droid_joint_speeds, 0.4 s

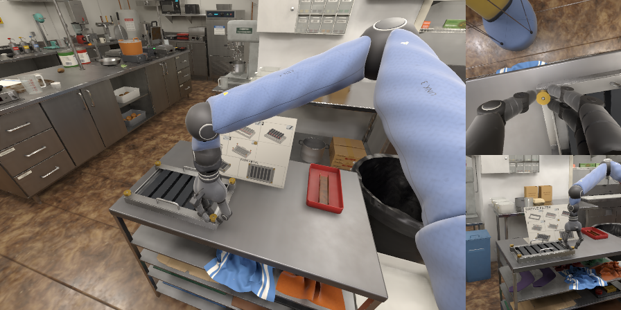R joints 108 23 -111 123 -70 8 140, 591 -17 62, -1 0 -100, 67 74 -1, 19, tips 0 -24 177, 15 17 178, -15 19 178. Torso joints 652. Head -9 35. Camera 144 -18 634, 80 -12 -58, -15 -99 0

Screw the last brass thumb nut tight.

[0.07, -0.02, -0.09, 0.01, 0.10, 0.03, -1.77, 0.80, 0.000, -0.001, 0.000, 0.000, 0.015, 0.002, 0.000, 0.016, 0.000, -0.001, 0.00, 0.00]
